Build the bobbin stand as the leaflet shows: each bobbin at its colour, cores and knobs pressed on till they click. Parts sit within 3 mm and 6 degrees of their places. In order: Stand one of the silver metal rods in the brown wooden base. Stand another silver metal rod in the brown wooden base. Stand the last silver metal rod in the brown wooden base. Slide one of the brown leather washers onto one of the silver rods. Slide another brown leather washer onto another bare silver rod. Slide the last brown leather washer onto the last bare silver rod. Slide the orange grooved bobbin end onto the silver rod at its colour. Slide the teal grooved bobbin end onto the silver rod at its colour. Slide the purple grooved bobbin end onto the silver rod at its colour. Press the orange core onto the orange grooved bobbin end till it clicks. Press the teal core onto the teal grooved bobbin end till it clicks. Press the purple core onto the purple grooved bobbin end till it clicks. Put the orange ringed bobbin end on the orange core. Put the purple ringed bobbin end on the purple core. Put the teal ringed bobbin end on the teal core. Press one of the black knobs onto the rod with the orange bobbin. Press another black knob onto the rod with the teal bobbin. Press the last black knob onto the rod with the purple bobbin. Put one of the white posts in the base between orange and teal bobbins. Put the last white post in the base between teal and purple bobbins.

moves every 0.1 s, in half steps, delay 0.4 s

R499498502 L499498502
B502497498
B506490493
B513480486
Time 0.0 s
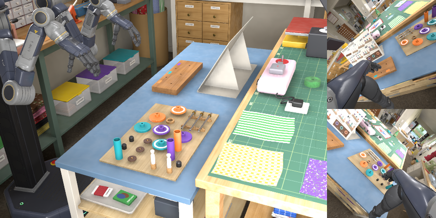C528 R417635579500600500597500477096t515488623i521606624m504606625r487607622l472604602e356649566 L447642675500600500403500523096t515512623i521394624m504394625r487393622l472396602e392659701

B519471480
B524462474
B528455469
B531449465
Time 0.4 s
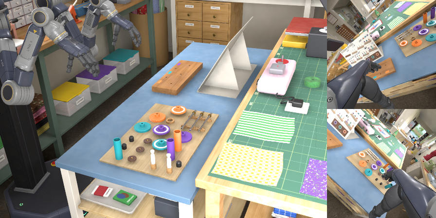C528 R417634571500600500597500474096t515488623i521606624m504606625r487607622l472604602e356649561 L449642666500600499403500526096t515512623i521394624m504394625r487393622l472396602e395658695

B533446463
B534445462
B534445462
L496500502 B532447464
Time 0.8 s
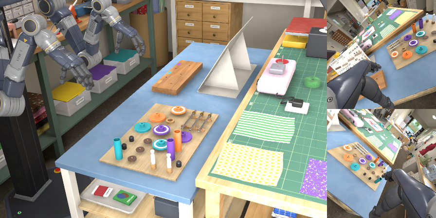C528 R415635538500600500594501465096t515488623i521606624m504606625r487607622l472604602e352649537 L456642629500600500406500535096t515512623i521394624m504394625r487393622l472396602e404658667

B530451467
R496498505 B527457470
B522465475
B517474481
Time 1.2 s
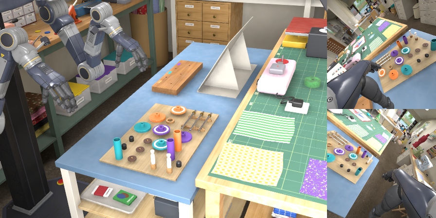C528 R408635501500600501589501455096t515488623i521606624m504606625r487607622l472604602e346649507 L459643587500600500411500545096t515512623i521394624m504394625r487393622l472396602e411658631

B511483488
B505492495
hold
hold
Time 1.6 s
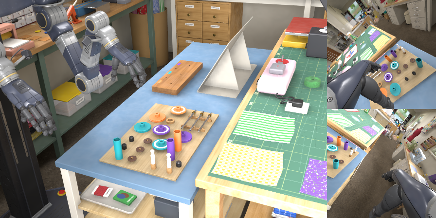C528 R401635481500600501586501449096t515488623i521606624m504606625r487607622l472604602e339649488 L458642563500600501414500551096t515512623i521394624m504394625r487393622l472396602e414659606

hold
hold
hold
hold
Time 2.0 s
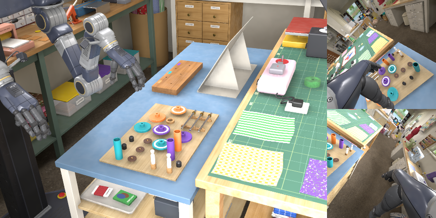C528 R400634480500600500586500449096t515488623i521606624m504606625r487607622l472604602e338649485 L458642562500600500414500552096t515512623i521394624m504394625r487393622l472396602e414659603

hold
hold
R499502503 L499502503
R498514501e500514500 L498514501e500514500
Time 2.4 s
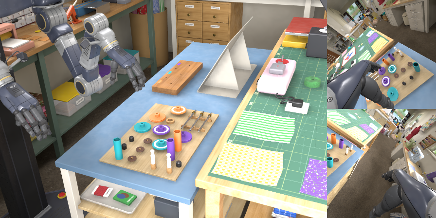C528 R401635479500600501586500448096t515488623i521606624m504606625r487607622l472604602e338649485 L458642561500600500414500552096t515512623i521394624m504394625r487393622l472396602e414659603

R498528501e502530499 L498530501e502530499
R499542503e501542502 L499542503e498542501
R499550503e495548508 L499550503e494546506
R499546503e496546505 L499546503e495544503
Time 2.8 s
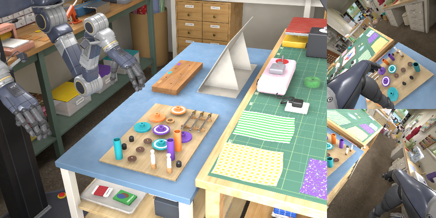C528 R400637479500600500586500448096t515488623i521606624m504606625r487607622l472604602e338650486 L458645561500600500414500552096t515512623i521394624m504394625r487393622l472396602e414660603

R499540503e500540500 L499540503e500540500
R498538501e502538499 L498538501e502540499
R498538501e502540499 L498538501e502540499
R498536501e503538498 L498538501e502540499
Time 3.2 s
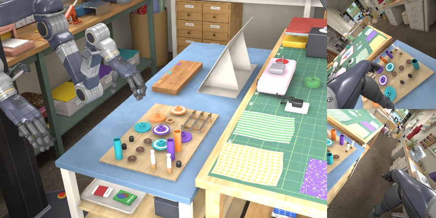C528 R401647479500600501586500448096t515488623i521606624m504606625r487607622l472604602e337660487 L458654561500600500414500552096t515512623i521394624m504394625r487393622l472396602e413669604

R499528503e507532493 L499530503e507536496
R499516503e506520491 L499516503e509522492
hold
hold
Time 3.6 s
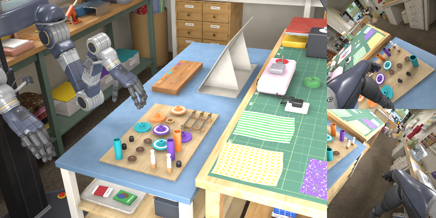C528 R401655479500600501586500448096t515488623i521606624m504606625r487607622l472604602e337669486 L458663561500600500414500552096t515512623i521394624m504394625r487393622l472396602e413678604

hold
hold
hold
E512497
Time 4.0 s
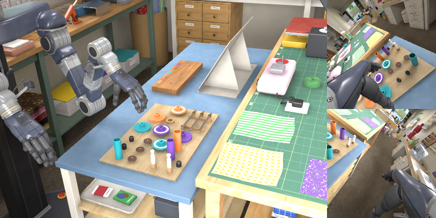C528 R401657479500600501586500448096t515488623i521606624m504606625r487607622l472604602e338671485 L458665561500600500414500552096t515512623i521394624m504394625r487393622l472396602e414681603

E539489
R498498504 E572480
E599472
E610470
E600473
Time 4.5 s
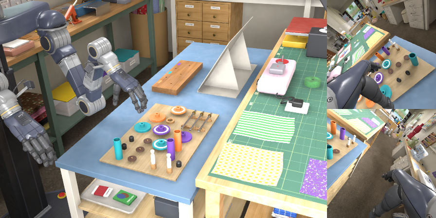C528 R401657479500600500586500448096t515488623i521606624m504606625r487607622l472604602e338671485 L458665561500600500414500552096t515512623i521394624m504394625r487393622l472396602e414681603

E571481
hold
hold
hold
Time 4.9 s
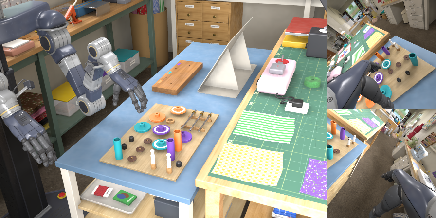C528 R400657479500600501586500448096t515488623i521606624m504606625r487607622l472604602e338671485 L458665561500600500414500552096t515512623i521394624m504394625r487393622l472396602e414681603

hold
hold
hold
hold
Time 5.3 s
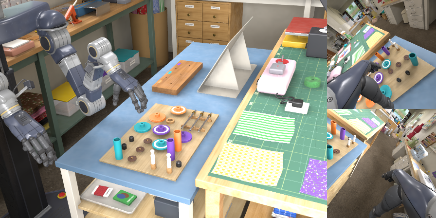C528 R400657479500600500586500448096t515488623i521606624m504606625r487607622l472604602e338671485 L458665561500600500414500552096t515512623i521394624m504394625r487393622l472396602e414681603

hold
Li501500500r500511501l500502501
Li502500500m501500500r500542494l502524507
Li502500500m502500500r502563467l506554496
Lr503550448l507561468
Ll505538455
Ll501511465
Ll500500486
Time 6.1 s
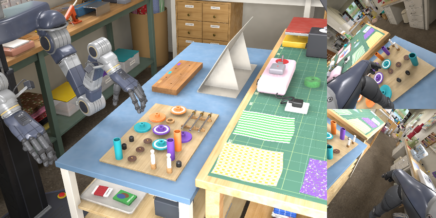C528 R400657479500600500586500448096t515488623i521606624m504606625r487607622l472604602e338671485 L458665561500600500414500552096t515512623i523395624m505394625r487424620l473411608e414681603

Lt500499500i501502501m500501500r500499495l500499494
L512500505t500491501i500512501m500509500
L532502508500498500500t500489501i500514501m500512500r500500497
L557510513t500485501i500511500m500512500
